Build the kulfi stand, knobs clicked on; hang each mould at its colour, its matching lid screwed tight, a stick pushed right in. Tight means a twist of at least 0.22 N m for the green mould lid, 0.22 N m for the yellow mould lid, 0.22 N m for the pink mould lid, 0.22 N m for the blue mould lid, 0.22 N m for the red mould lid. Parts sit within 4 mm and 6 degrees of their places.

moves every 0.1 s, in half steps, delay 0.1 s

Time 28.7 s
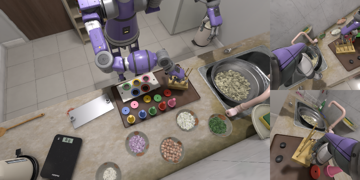C564 R560689362500600500598500479024t515528625i524567625m506567625r490540566e461643360 L602647413500600500460500592060t515491624i524415626m506415625r490460566e590608510

R500518500i500495500m500496500
Rt500505500i500494500m500496500
Rt500505500i500494500m500496500
Rt500505500i500494500m500496500
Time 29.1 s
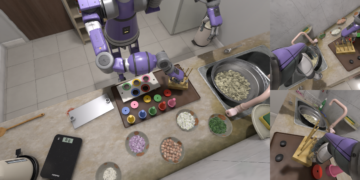C564 R560693362500600500598500479013t515533625i524560626m506562625r490540566e461645361 L602647414500600500460500592060t515491624i524415626m506415625r490460566e590608510

Rt500500499i500499499m500496500
Rm500495500
Rt501508498i499495498m500499499
Rt502516496i499491498m500497498r500500498
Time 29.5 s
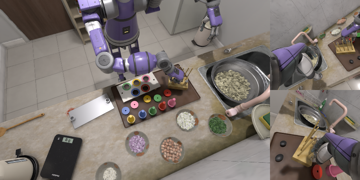C564 R560693362500600500598500479012t515532625i524559625m506558626r490540566e461645361 L602647414500600500460500592060t515491624i524415626m506415625r490460566e590608510

Rt502519495i498490498m500496498r500500497
Rm500494497r500500497
Rt502515495r500500497
Rt502515495i498489496m500493497r500500497
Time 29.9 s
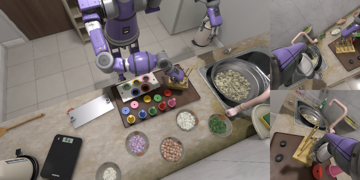C564 R560692362500600500598500479009t514535625i524558626m506560625r490540563e461645361 L602647414500600500460500592060t515491624i524415626m506415625r490460566e590608510

Rt502516495r500500497
R500494500
R500484500r500501497
R500468500
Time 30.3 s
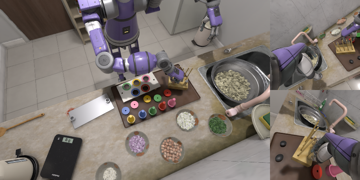C564 R560692362500600500598500479008t514535625i525557626m507560625r490540560e461645361 L602647413500600500460500592060t515491624i524415626m506415625r490460566e590608510

R498456499
R494446499t503516495r500501498
R488444497500502500500e490466490
R470454492501506498500e471472486
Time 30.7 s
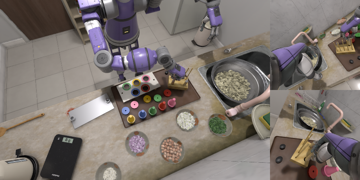C564 R559682362500600500598500479008t514535625i525557626m507560625r490542557e461641360 L602647414500600500460500592060t515491624i524415626m506415625r490460566e590608510

R448468486501512498500
R424486480501516498500
R410498476502518497500
R399506475502520497500t504517494i497489496r500501500
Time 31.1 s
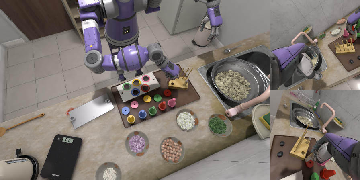C564 R546676358502600500595498470008t514535625i525557626m507560625r490542556e451637356 L602647413500600500460500592060t515491624i524415626m506415625r490460566e590608510

R398508474502522497500t505519493m499492496
R399508472503522499500t505521492i497487495m499491496e399502504
R397508471503522499500t504521492e399496511
R398508474502522501500i496487495e401496519
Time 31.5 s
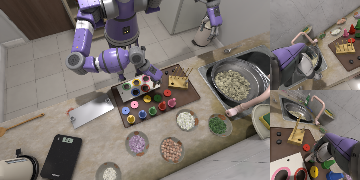C564 R524678352505600501589496454008t515535625i525557626m506559625r490543556e428640356 L602647414500600500460500592060t515491624i524415626m506415625r490460566e590608510

R398508474502522501500e403496528
R400510473502520501500e408494532
R396508473502520501500e406490539
R398506474501520503500e413488543
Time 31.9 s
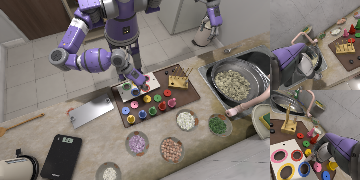C564 R502680347505600501580496441008t515535625i524558626m506559625r490543556e407639362 L602647413500600500460500592060t515491624i524415626m506415625r490460566e590608510

R396508473501522503500e417484549
R400508473501522503500e425480551
R399508472501522503500
R400508473500520504500
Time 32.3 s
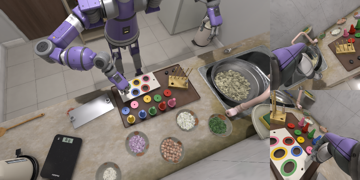C564 R480681341504600501570498428008t515535625i524558626m506559625r490543556e388635373 L602647414500600500460500592060t515491624i524415626m506415625r490460566e590608510

R399508475500520504500
R412506477500518504500
R426506481500516504500
R449504485500510504500
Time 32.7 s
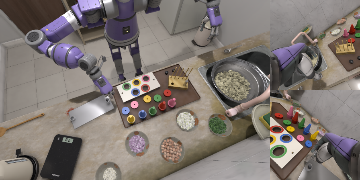C564 R459683335501600500559499419008t515535625i524558626m506559625r490543556e376631384 L602647414500600500460500592060t515491624i524415626m506415625r490460566e590608510

R467502490501506503500
R484502496i497485494m500492496
hold
hold
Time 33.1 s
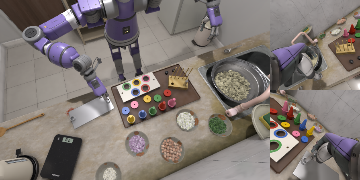C564 R453683334500600500556500417008t515535625i524558626m506559625r490543556e373629389 L602647414500600500460500592060t515491624i524415626m506415625r490460566e590608510

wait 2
R500500500498500499500
R500504500498500496500
R499508502499500495500
R500510500t503520493m500493497
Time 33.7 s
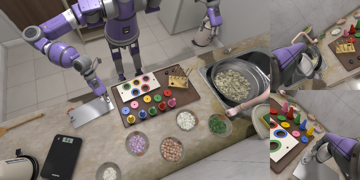C564 R453684334501600499556499417008t515535625i524558626m506559625r490543556e372629389 L602647413500600500460500592060t515491624i524415626m506415625r490460566e590608510

R500512500
R500512500
R500512500
R500512500498500499500
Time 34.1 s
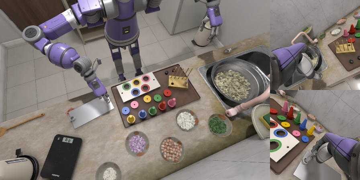C564 R453686334503600499556498417008t515535625i524558626m506559625r490543556e372629390 L602647413500600500460500592060t515491624i524415626m506415625r490460566e590608510

R500512500
R500512500
R500516500
R500518500
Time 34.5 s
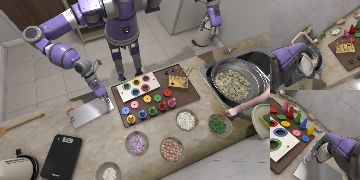C564 R453688334503600498556497417008t514535625i524558626m506559625r490543556e372630390 L602647414500600500460500592060t515491624i524415626m506415625r490460566e590608510

R500500500
hold
hold
hold
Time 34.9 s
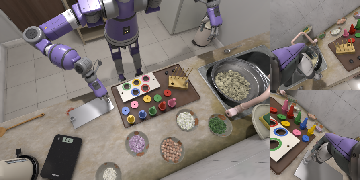C564 R453689334503600499556497417008t514535625i523558626m506559625r490543556e372630390 L602647413500600500460500592060t515491624i524415626m506415625r490460566e590608510

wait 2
R500496500t502516495i498488496m500494498
Rt501506498i499495498m500498499
Rt500499500i500501500m500501500
Rt500499500
Rt500499500i499502500m500502500
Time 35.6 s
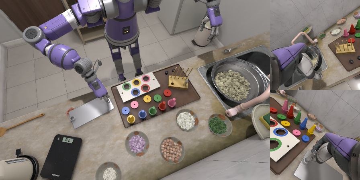C564 R453688334503600499556497417011t514533625i524559626m506560625r490543556e372630390 L602647413500600500460500592060t515491624i524415626m506415625r490460566e590608510

R500496500t500498500i499502500m500502500
R498488499502500504500t500495499i499506499m500505499r500500501
R497480501503500506500t501505499i501496499m500497500r500497510
R496474502i501494499m500495500
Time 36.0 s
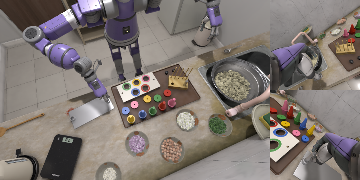C564 R453686334501600499556499417018t514530624i523563626m506564625r490543557e372630390 L602647414500600500460500592060t515491624i524415626m506415625r490460566e590608510

R495474504t501505500i500494500m500496500
R496484502t500501500i499498500
R499496502502500501500t500504499i499497499m500498499r500500499
Rr500500497
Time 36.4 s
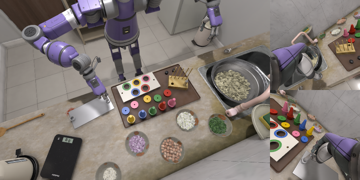C564 R452682334500600500556500417008t515536624i524558626m506559625r490540566e372628390 L602647414500600500460500592060t515491624i524415626m506415625r490460566e590608510

Rt500504499
Ri500497499m500498500r500500497
R500502500m500499500r500500497
R500510500i500498500r500501498
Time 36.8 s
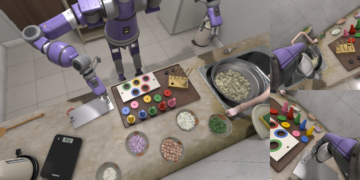C564 R452682334500600500556500417002t515540623i524556625m506557624r490540562e372629390 L602647414500600500460500592060t515491624i524415626m506415625r490460566e590608510

R500520500
R500524500
R499528502
R498534503
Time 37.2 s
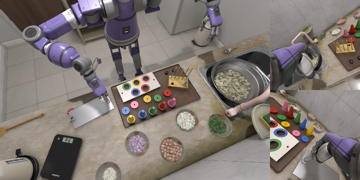C564 R453685334500600499556499417001t515539623i523554625m506555623r490541561e372629389 L602647414500600500460500592060t515491624i524415626m506415625r490460566e590608510

R496534502
R496534502
R495534504t501503499i500499499
R494532506m500501502r500501499
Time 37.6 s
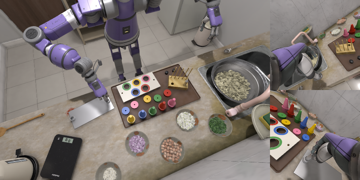C564 R453689334500600499556499417000t515539623i523554625m506554622r490541561e372630389 L602647414500600500460500592060t515491624i524415626m506415625r490460566e590608510

R494538506
R494540506
Rr500500499
hold
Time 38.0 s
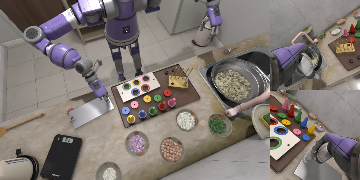C564 R453689334501600498556498417000t515539623i524554624m506552621r490542559e372630390 L602647414500600500460500592060t515491624i524415626m506415625r490460566e590608510

hold
R493530505t500502500m500501502
R494522503t500501500m500499500
R496506502t500499500i500501500m500501500
R498488499t500498500i500502500m500502500
R501468498t500497500i500503500m500502500
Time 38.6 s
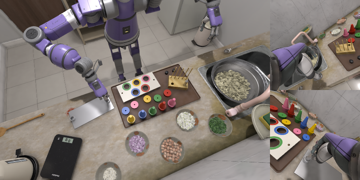C564 R453689335500600500556500417000t515538623i524555624m506553621r490542559e372630389 L602647414500600500460500592060t515491624i524415626m506415625r490460566e590608510

R501454498t500497500i500503500m500503500
R502464501t500493500i500508500m500508502r500499503
R502476501t500493501i500508501m500508503r500499505
R500490500t500494501m501507503r500499505
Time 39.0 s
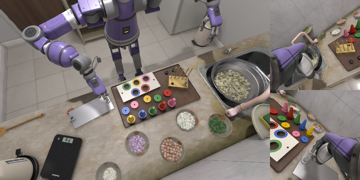C564 R453681334500600500556500417009t515534623i524559624m506558621r490542560e372629389 L602647414500600500460500592060t515491624i524415626m506415625r490460566e590608510

Ri500503501m501505502r500499504
hold
Rt500499500i500501500m500502501
R502500501t500497500i500503500m500503501
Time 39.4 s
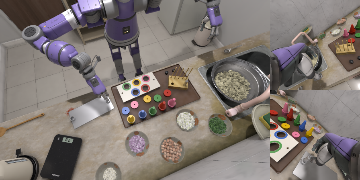C564 R453680334500600500556500417022t515528624i524565625m507566625r490540566e372629389 L602647414500600500460500592060t515491624i524415626m506415625r490460566e590608510

R511500502500498500500t500494500i500506500m500506500
R526500503500496500500m500505500
R548502509500494500500
R568502514500490500500e538516455
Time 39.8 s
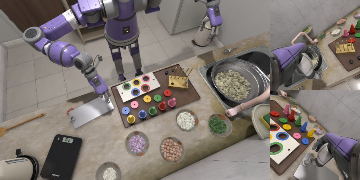C564 R457680335500600500557500418033t515523624i524571625m507571625r490540566e373629388 L602647414500600500460500592060t515491624i524415626m506415625r490460566e590608510

R587502518500486500500
R602500519500484500500
R605502521500484500500
R610500522500482500500
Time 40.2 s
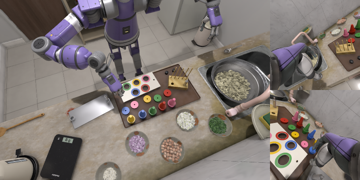C564 R476680339500600500566500424034t515522624i524572625m506571625r490540566e384634376 L602647414500600500460500592060t515491624i524415626m506415625r490460566e590608510

R608500521500482500500
R605500521500482500500e590514452
R605502521499484497500e590510459
R607502522499484497500
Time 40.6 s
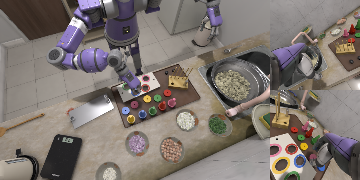C564 R499680343499600500575501434034t515522624i524572625m506571625r490540566e403639364 L602647413500600500460500592060t515491624i524415626m506415625r490460566e590608510

R607502522500484500500
R608500521500482500500
R606500520498482499500
R607500522499482497500e598498489
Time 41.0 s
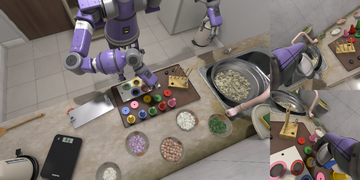C564 R523680348500600501583501444034t515522624i524572625m506571625r490540566e425642357 L602647413500600500460500592060t515491624i524415626m506415625r490460566e590608510

R604500520499484497500e596494497
R605500521500484500500e598496506
R605500521500484500500e599496513
R605502521498484499500e597496519
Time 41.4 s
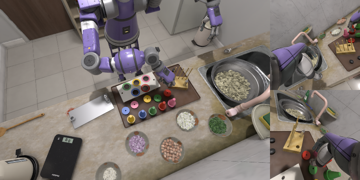C564 R546680353499600501589501455034t515522624i524572625m506571625r490540566e447641357 L602647414500600500460500592060t515491624i524415626m506415625r490460566e590608510

R605500519499484497500e594492524
R605500521499484497500e597486532
R591500518499486497500e583476532
R579498515499486497500e573464530
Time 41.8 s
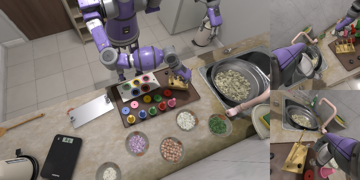C564 R568680357500600500594500466034t515522624i524572625m506571625r490540566e468639362 L602647414500600500460500592060t515491624i524415626m506415625r490460566e590608510

R555500509e552470523
R532500505498496499500e530482515
R515500502e514492508
hold
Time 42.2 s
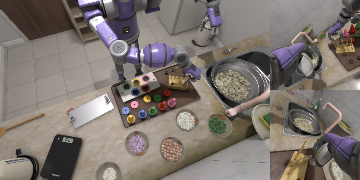C564 R579680359500600500596500472034t515522624i524572625m506571625r490540566e480633367 L602647413500600500460500592060t515491624i524415626m506415625r490460566e590608510

hold
hold
R500506500
R500512500
R500520500
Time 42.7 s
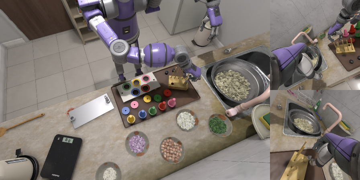C564 R579681359500600500596500472034t515522624i524572625m506571625r490540566e481633368 L602647414500600500460500592060t515491624i524415626m506415625r490460566e590608510

R500528500502498501500t500503500i500497500m500497500
R500536500t500505500i500495500m500495500
R500540500i500495500m500495500
R498536499t500504500i500495500m500495500
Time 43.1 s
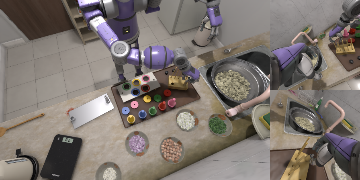C564 R579686359500600501596500472029t515525624i524569625m506569625r490540566e481636369 L602647414500600500460500592060t515491624i524415626m506415625r490460566e590608510

R498528499t500503500i500495500m500495500
R498516499t500503500i500495500m500495500
R500506500t500503500i500495500m500495500
Rt500504500i500495500m500495500
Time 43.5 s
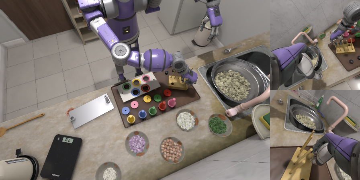C564 R579692359500600500596500472018t515529624i524563625m506563625r490540566e481639369 L602647414500600500460500592060t515491624i524415626m506415625r490460566e590608510

Ri500495500m500495500
Rt500504500i500494500m500495500
Rt500503499i499498499m500498499
Rt501511497i499495498m499496498r500501498
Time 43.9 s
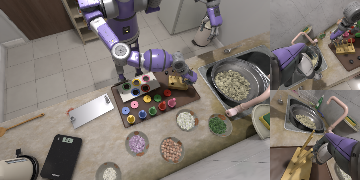C564 R579693359500600500596500472012t515531625i524558626m507558626r490540566e481639370 L602647414500600500460500592060t515491624i524415626m506415625r490460566e590608510

Rt502518494i498493497m499493496r500500497
Rt502520493i498491496m499492495r500500497
Rt502520493i498489496m500490495r500500497
Rm500491496r500500497
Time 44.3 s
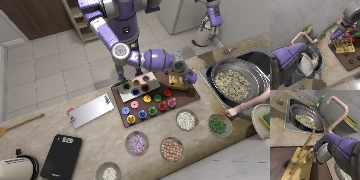C564 R579693359500600500596500472009t515533624i524558625m506557625r490540563e481640370 L602647413500600500460500592060t515491624i524415626m506415625r490460566e590608510

Rr500500497
Rr500501497
R500492500
R500482500t503519493r500501498
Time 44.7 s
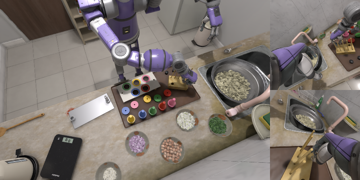C564 R579693359500600500596500472009t514533624i524557625m507557625r490541559e481640370 L602647414500600500460500592060t515491624i524415626m506415625r490460566e590608510

R500468500
R500456500r500501498
R494444499501502498500e492466486
R484444496500504500500
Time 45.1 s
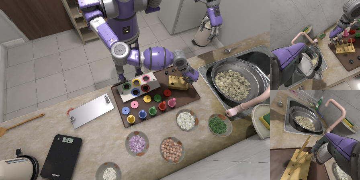C564 R579686359500600500596500472008t515534624i525557625m507557625r490542557e481636369 L602647413500600500460500592060t515491624i524415626m506415625r490460566e590608510

R465456489500506500500
R445470483500510500500
R421484473500516500500
R404496470502520501500
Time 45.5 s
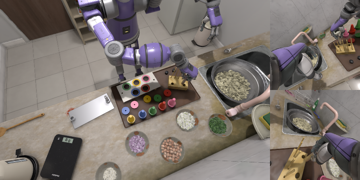C564 R572677357500600500595500468008t515534624i525557625m507557625r490542556e473631363 L602647414500600500460500592060t515491624i524415626m506415625r490460566e590608510

R396504468502520501500e404500466
R396506468502520501500e402498474
R396506468502522501500e403500481
R395506470502522501500e405502489
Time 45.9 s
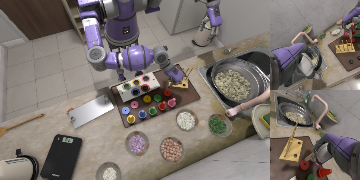C564 R551676350501600500589499454008t515534624i525557625m507557625r490542556e453631356 L602647413500600500460500592060t515491624i524415626m506415625r490460566e590608510

R396506468501520503500e405502494
R396504468499520502500e407500502
R396506468502522501500e405502508
R396504468500522500500e407498513
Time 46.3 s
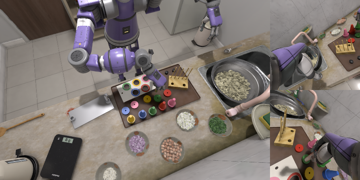C564 R528678343501600500580500440008t515534624i525557625m507557625r490542556e432632355 L602647413500600500460500592060t515491624i524415626m506415625r490460566e590608510

R394508467502520501500
R396504468502520501500
R394504467501522503500
R396506468499522502500
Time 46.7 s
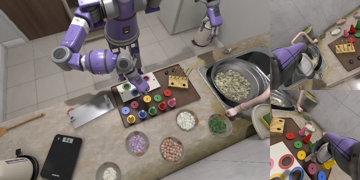C564 R505679336501600501570500428008t515534624i525557625m507557625r490542556e412632359 L602647413500600500460500592060t515491624i524415626m506415625r490460566e590608510

R396506468500520500500e420490539
R399504467500520500500e425486542
R394504467502522501500
R396504468502522501500
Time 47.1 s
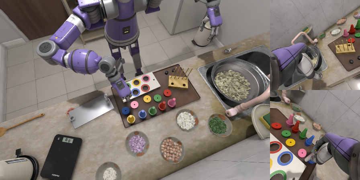C564 R483680329501600500557500418008t515534624i525557625m507557625r490542556e394630367 L602647414500600500460500592060t515491624i524415626m506415625r490460566e590608510

R396506468499520502500t504519494i497489496r500501500
R396504468499520502500
R396504468500522500500
R394504467500522500500
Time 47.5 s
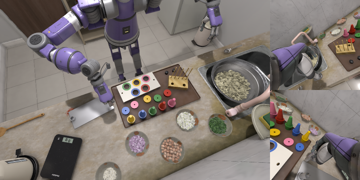C564 R460681323500600500544500410009t515534624i524557626m506557625r490543556e381629378 L602647414500600500460500592060t515491624i524415626m506415625r490460566e590608510

R396506468500520500500
R397506466500520500500
R396504468499522502500
R396504468499522502500
